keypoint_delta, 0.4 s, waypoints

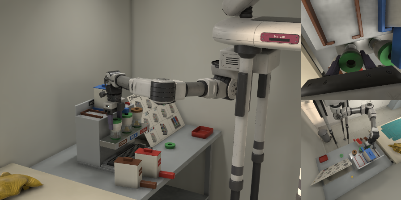R -162 662 1852, 1 100 0, 50 0 87, 57. Base. Camera 878, 0 28 96, 100 0 0

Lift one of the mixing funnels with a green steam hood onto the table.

R500460500503501504498501496
